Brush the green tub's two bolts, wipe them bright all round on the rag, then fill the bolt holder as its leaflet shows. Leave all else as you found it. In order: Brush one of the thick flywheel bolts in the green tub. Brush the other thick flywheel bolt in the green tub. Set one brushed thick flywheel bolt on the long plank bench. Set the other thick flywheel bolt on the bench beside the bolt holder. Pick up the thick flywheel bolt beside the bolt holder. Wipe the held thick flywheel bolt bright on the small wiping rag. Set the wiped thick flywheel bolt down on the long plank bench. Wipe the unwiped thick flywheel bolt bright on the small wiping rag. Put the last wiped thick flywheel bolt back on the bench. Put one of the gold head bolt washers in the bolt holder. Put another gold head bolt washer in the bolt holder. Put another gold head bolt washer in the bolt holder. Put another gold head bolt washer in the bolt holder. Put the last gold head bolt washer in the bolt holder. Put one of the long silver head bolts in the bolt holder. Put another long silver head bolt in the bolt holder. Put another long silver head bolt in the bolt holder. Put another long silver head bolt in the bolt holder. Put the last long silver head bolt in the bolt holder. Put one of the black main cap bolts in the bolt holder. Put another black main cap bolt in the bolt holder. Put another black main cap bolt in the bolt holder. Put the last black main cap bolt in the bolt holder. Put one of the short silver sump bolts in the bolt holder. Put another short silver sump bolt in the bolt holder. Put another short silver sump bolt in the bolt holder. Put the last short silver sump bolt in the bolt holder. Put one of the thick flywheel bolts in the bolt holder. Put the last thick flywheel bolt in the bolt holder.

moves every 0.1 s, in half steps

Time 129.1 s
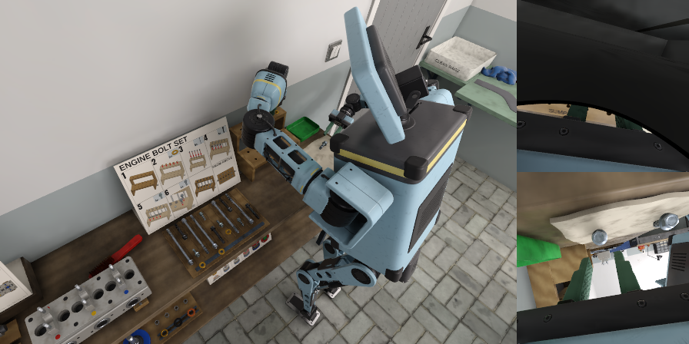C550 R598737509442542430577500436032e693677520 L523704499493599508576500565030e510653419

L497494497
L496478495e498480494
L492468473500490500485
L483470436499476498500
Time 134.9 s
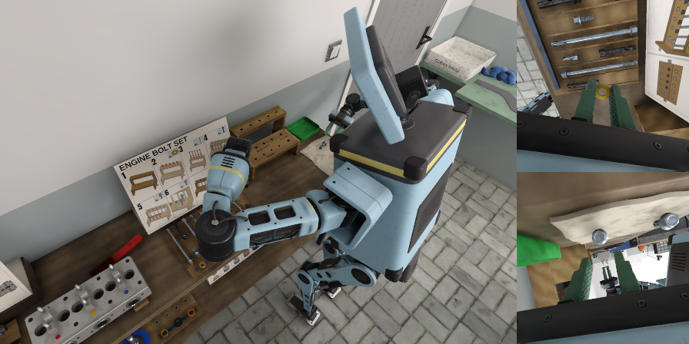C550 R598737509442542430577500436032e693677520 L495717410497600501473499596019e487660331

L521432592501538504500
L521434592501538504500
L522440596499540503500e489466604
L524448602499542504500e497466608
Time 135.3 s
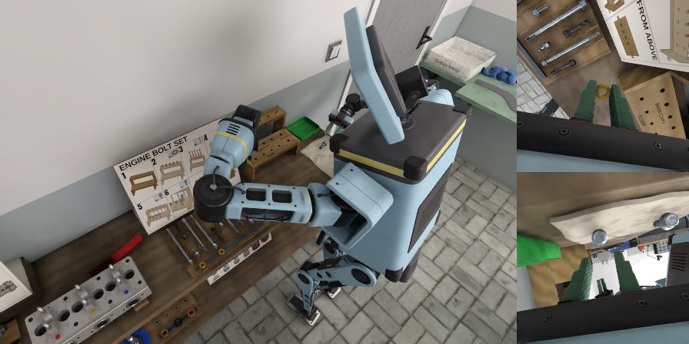C550 R598737509442542430577500436032e693677520 L500704432495600501503499600019e483654353

L525460608501544504500e506474609
L526472612501546504500
L527484616503546503500
L527496616503546503500
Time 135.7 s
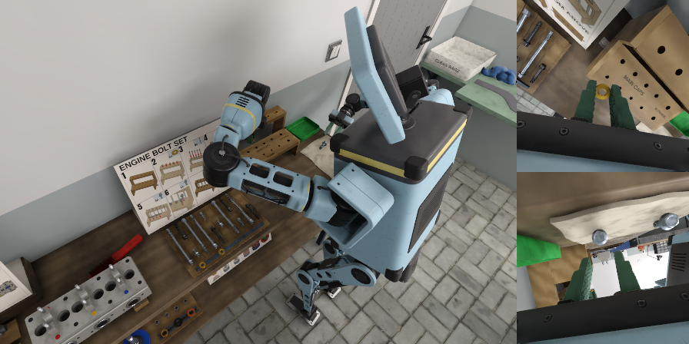C550 R598737509442542430577500436032e692677520 L506698456494600504537499593019e486650378

L527500616501546504500
L527500616501548504500e544494603
L527502614504546505500e550494595
L525504608504544505500
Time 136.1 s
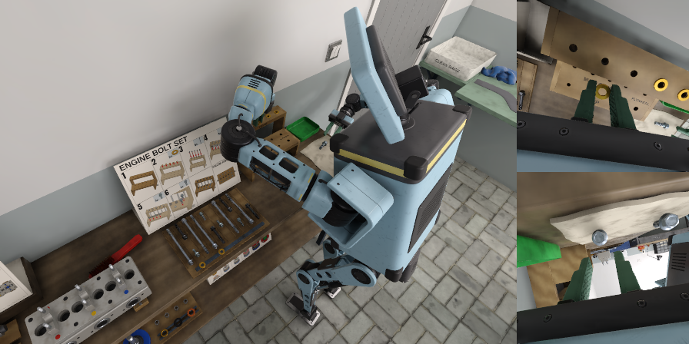C550 R598737509442542430577500436032e693677520 L512698481493600506567500574019e495649401

L518512585503534503500
L509524548503518501500
L500524517503508501500
L497514503
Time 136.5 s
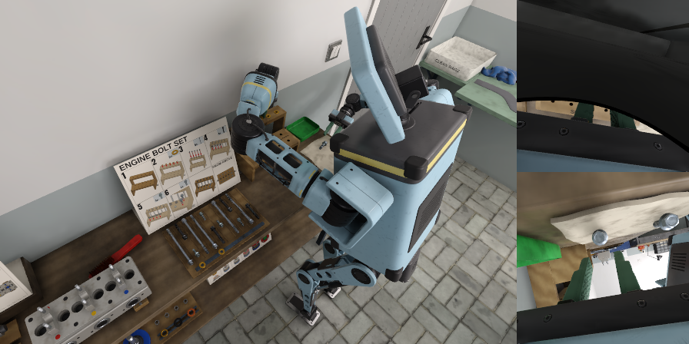C550 R598737509442542430577500436032e693677520 L514702491493599508576500564019e502652411

hold
hold
L498506501
L498510501
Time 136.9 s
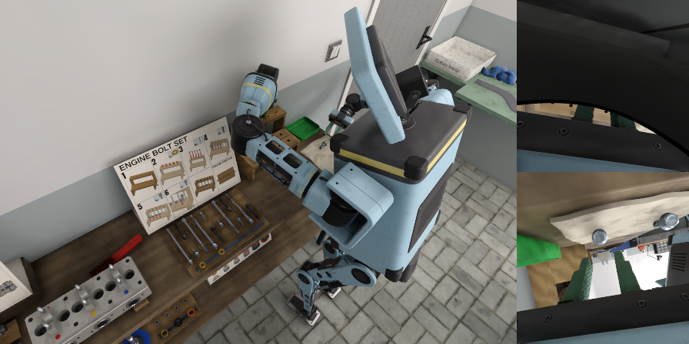C550 R598737509442542430577500436032e693677520 L514703491493599508576500565019e502652411

L497510499
L498508501
L500506500
hold
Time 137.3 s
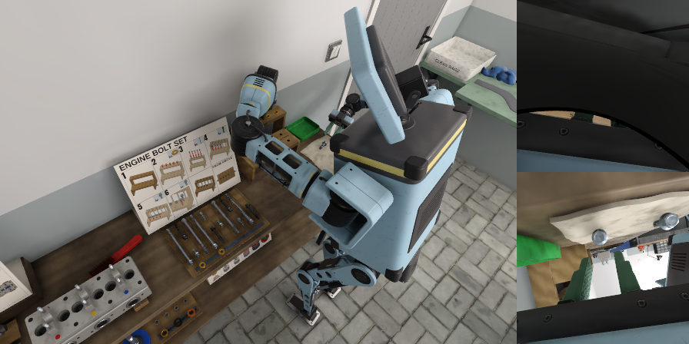C550 R598737509442542430577500436032e693677520 L513704491493599508576500565019e502653411

hold
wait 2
L500502500500500500511
hold
hold
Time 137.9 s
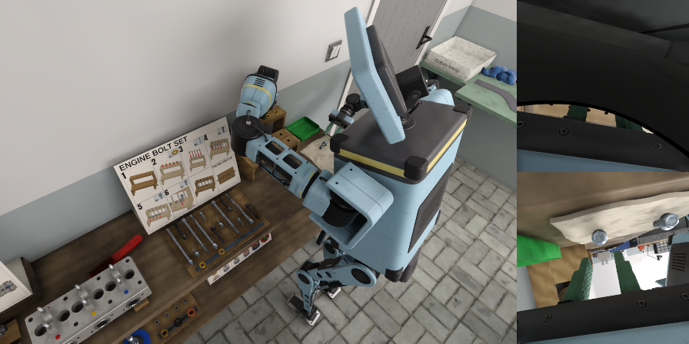C550 R598737509442542430577500436032e693677520 L514704491493599508576500565030e502653411

hold
L497500499
L497486497
L497474491
L491482458
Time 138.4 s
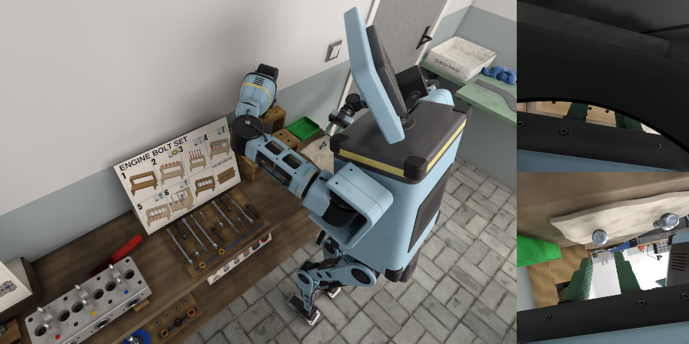C550 R598737509442542430577500436032e693677520 L513701490493599508576500565030e501652410

L483500423497500499500e454494434
L477518402e446502416
L476528394497500499500e449512406
L477536391497500497500e454520402
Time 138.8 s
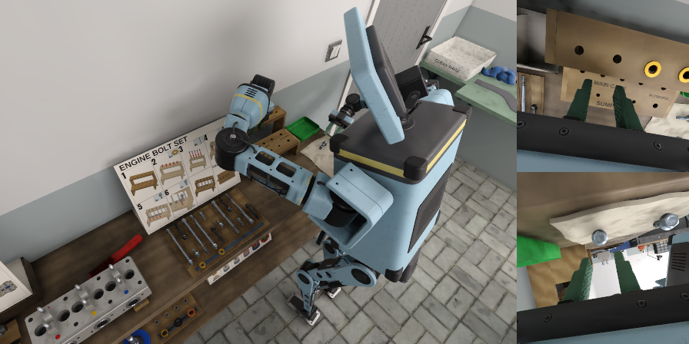C550 R598738509442542430577500436032e693677520 L509705470494600507576500565030e490653393

L478532393497500497500e463516399
L477540391e469520398
L475534392497500499500
L477536391497500497500
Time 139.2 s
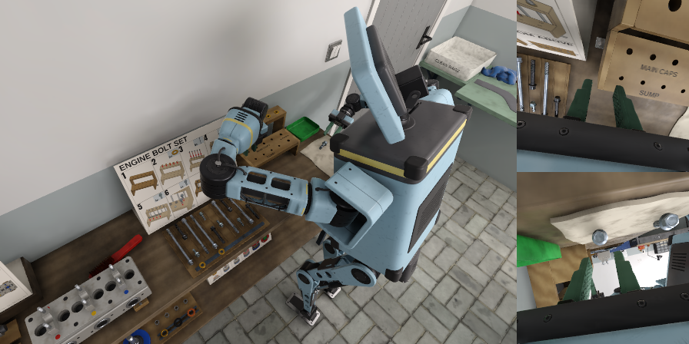C550 R598738509442542430577500436032e693677520 L504712447495600506576500565030e483657370

L477532391497500497500
L477534391
L476536394497500499500
L476536394e518506391
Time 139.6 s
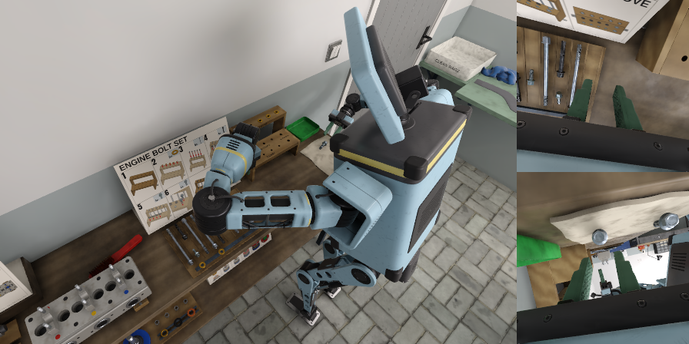C550 R598737509442542430577500436032e693677520 L499720423497600505576500565030e483661345

L476534394497500499500
L479532395497500497500
L478534393
L476534394497500499500
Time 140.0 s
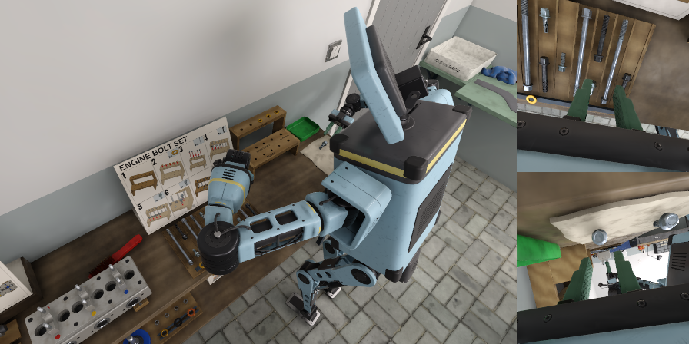C550 R598737509442542430577500436032e693677520 L494727399498600503576499564030e491662321

L476534394
L477534396497500499500
L477534396
L476532398497500499500
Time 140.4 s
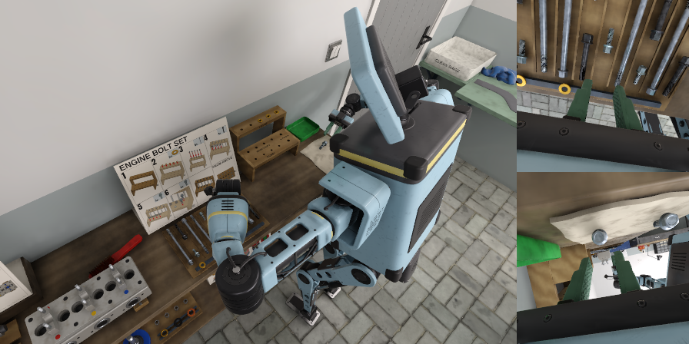C550 R598737509442542430577500436032e693677520 L489735376499600502577500564030e504662301

L479530408
L486522433497500499500
L489514459
L495506481
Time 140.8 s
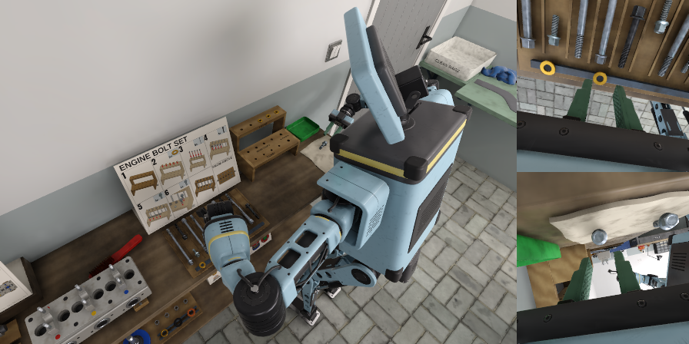C550 R598737509442542430577500436032e693677520 L485740360500600500577500564030e513659293

hold
hold
hold
L497510503
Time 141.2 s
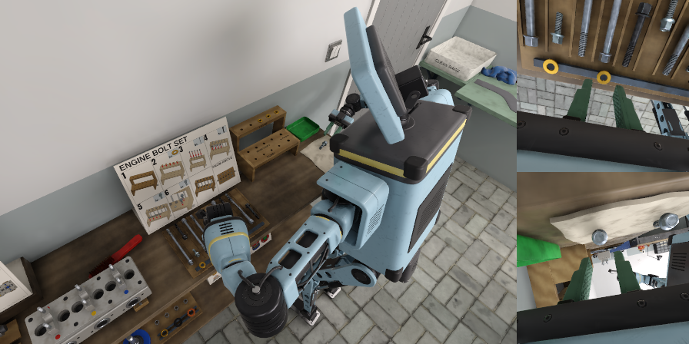C550 R598737509442542430577500436032e693677520 L485740359500600500577500564030e514659293

L496518506500498500500
L496524506
L498526505
L499524503
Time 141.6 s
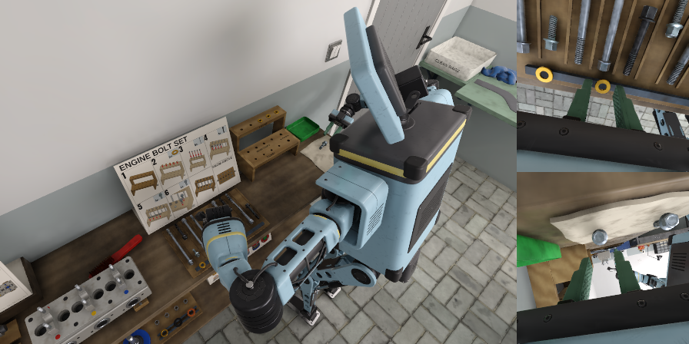C550 R598737509442542430577500436032e693677520 L484745361500600500576500565030e511660295

L498518501
hold
hold
L500502500500500500470
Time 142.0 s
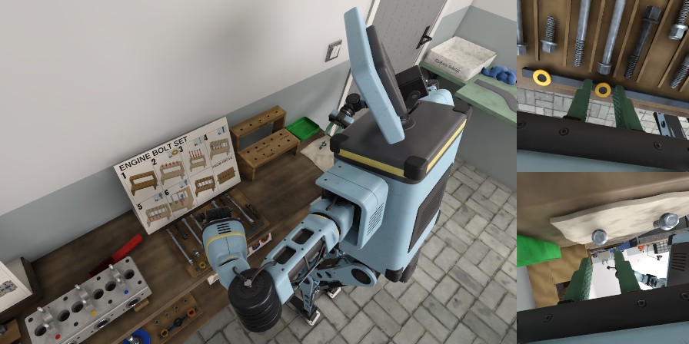C550 R598737509442542430577500436032e693677520 L484747361500600500576500565030e511660295

hold
hold
hold
L503500501
L503486501
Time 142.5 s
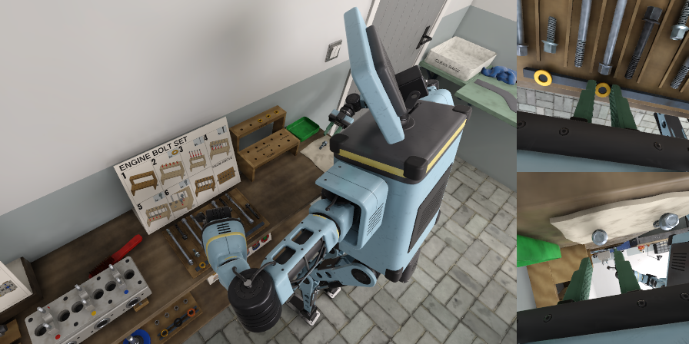C550 R598737509442542430577500436032e693677520 L484747360500600500576500565020e511660295

L502466506
L505446530
L512436562501500502500
L515440588
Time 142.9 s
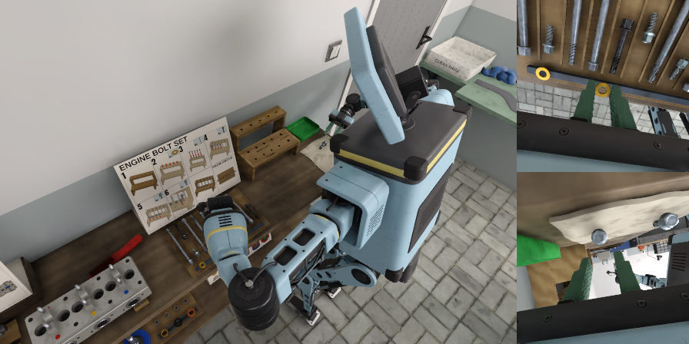C550 R598737509442542430577500436032e693677520 L485736367499600500576500565020e509660297

L517448605502500499500
L519452610503500501500e433504580
L519452610
L517450611503500501500
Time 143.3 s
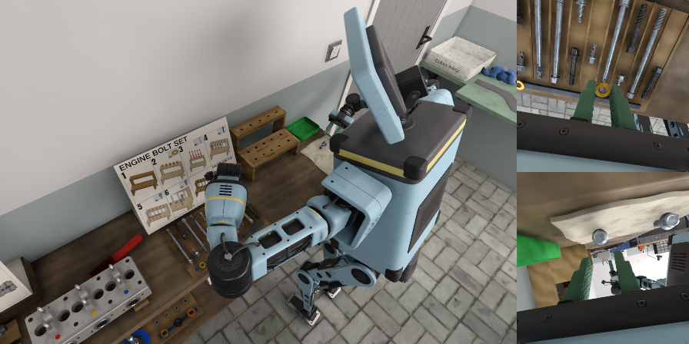C550 R598737509442542430577500436032e693677520 L489725391498600502576501565020e495661314

L519452610503500501500
L519450610
L519452610503500501500e464480611
L519452610e474476614
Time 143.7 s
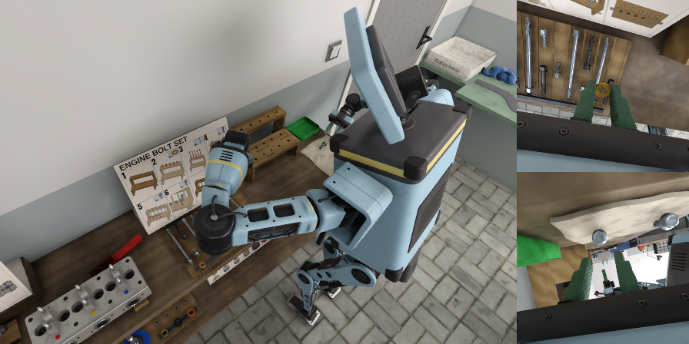C550 R598737509442542430577500436032e693677520 L493714416497600503576500565020e485659338

L519452610503502501500e484476612
L520452612503502503500e492476612
L518454613503500503500e500476611
L518462613503500501500e509480612
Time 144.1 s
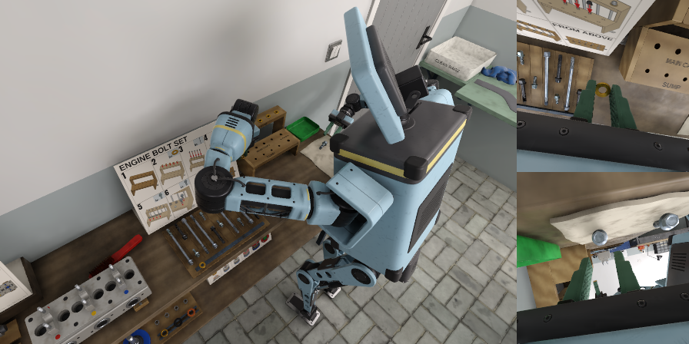C550 R598738509442542430577500436032e693677520 L497704441496600504576501565020e483653363

L519466616505500502500e519480610
L520478618e527484609
L521488620
L519498616503500503500
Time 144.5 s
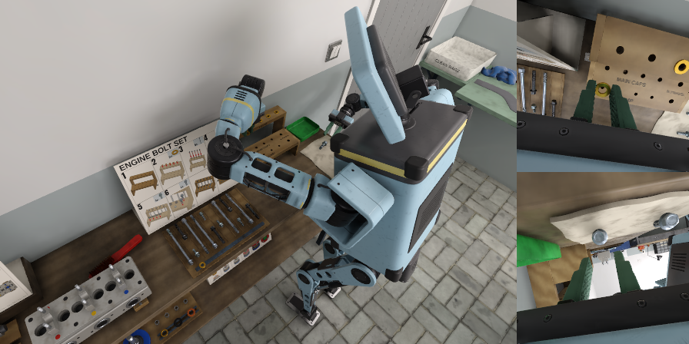C550 R598737509442542430577500436032e692677520 L502698466495600506576500565020e489650388

L516504607
L511518571
L503528533503500501500
L497520510
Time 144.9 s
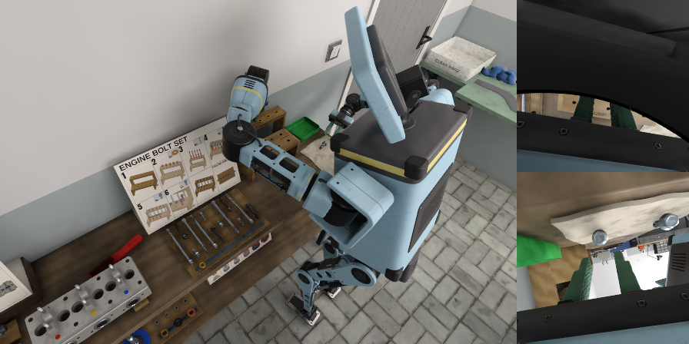C550 R598738509442542430577500436032e693677520 L505701483493600507576500565020e496652403

hold
hold
L500502500
hold
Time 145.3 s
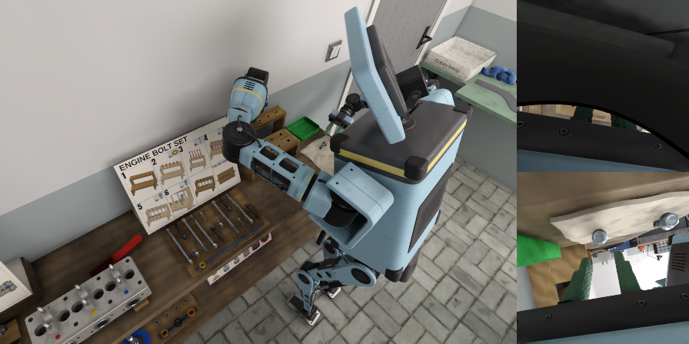C550 R598737509442542430577500436032e693677520 L504702483493599508576500565020e496652403

hold
hold
L499500498
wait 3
L501506502
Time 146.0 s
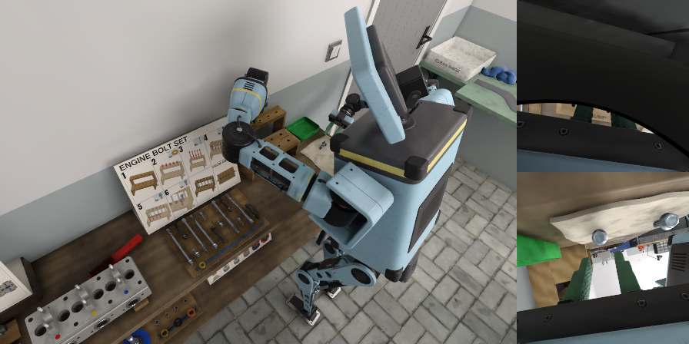C550 R598737509442542430577500436032e693677520 L504702483493599508576500565020e496652402

L499510503
L499510503
L501508502
hold
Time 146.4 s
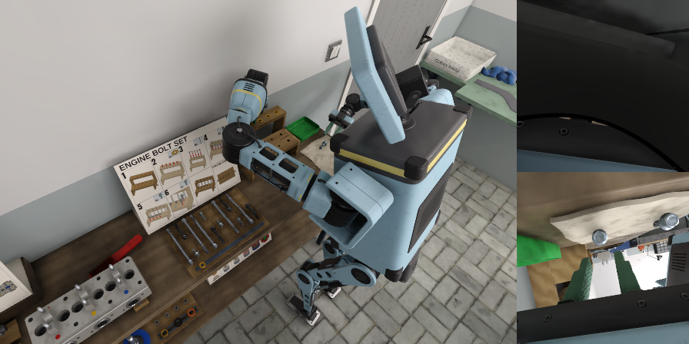C550 R598737509442542430577500436032e692677520 L504704483493599508576500565020e496653403

L500502500
hold
hold
L500502500500500500510
hold
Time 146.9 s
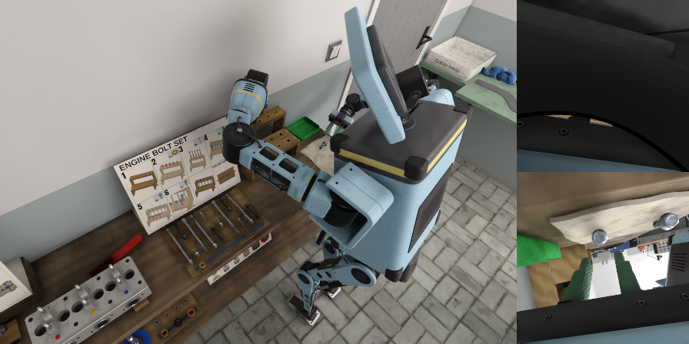C550 R598737509442542430577500436032e693677520 L504704483493599508576500565030e496653403

hold
hold
L497492497
L496478495
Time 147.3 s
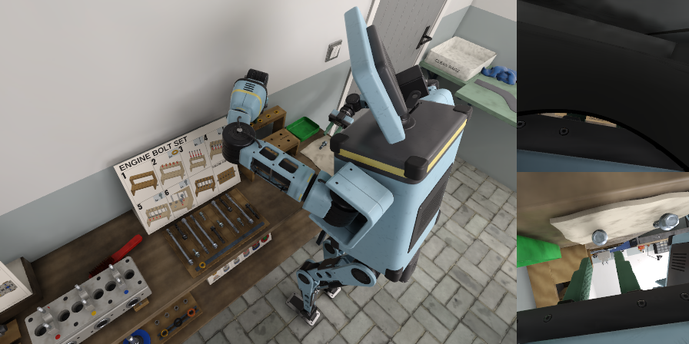C550 R598738509442542430577500436032e692677520 L504703483493599508576500565030e496653403

L492468473e487478475
L484472433e467480440
L475484403499500498500e456490408
L470496388497500497500
